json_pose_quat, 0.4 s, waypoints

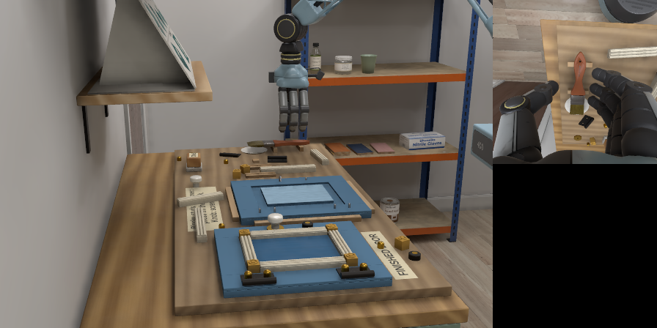R 603 -434 103, 0 0 -100, -10 100 0, 58, tips 0 -43 176, 30 38 178, 0 38 178, -30 38 178. Base. Camera 743 1292 507, 0 -95 -30, -100 1 -1
{"arm": {"position": [0.603, -0.434, 0.103], "rotation": [0.001, -0.048, 0.999, 0.001], "gripper": 0.058, "thumb": [0.000, -0.043, 0.176], "index": [0.030, 0.038, 0.178], "middle": [0.000, 0.038, 0.178], "ring": [-0.030, 0.038, 0.178]}, "base": [0.000, 0.000, 0.000]}

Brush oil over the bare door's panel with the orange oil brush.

{"arm": {"position": [0.615, -0.424, 0.078], "rotation": [0.001, -0.055, 0.999, 0.002], "gripper": 0.057, "thumb": [0.000, -0.042, 0.176], "index": [0.030, 0.039, 0.178], "middle": [0.000, 0.039, 0.178], "ring": [-0.030, 0.039, 0.178]}}
